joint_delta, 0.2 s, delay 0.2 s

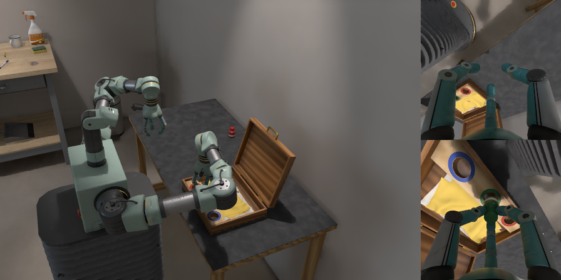R joints 98 17 -87 102 -119 115 117, 448 -21 121, 0 0 -100, -35 94 0, 20, tips 0 -19 147, 17 10 146, -14 8 146. L joints 131 70 -100 126 -110 131 96, 327 340 220, 0 0 -100, 8 100 0, 46, tips 0 31 147, 27 -15 147, -27 -16 147. Torso joints 255. Base. Camera -45 -1162 1217, 34 75 -56, 92 -39 3

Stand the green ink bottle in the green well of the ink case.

R491502497504494494504485t500505498i494496497m506496497 L500500500500500500500499t500500500i500500500m500500500
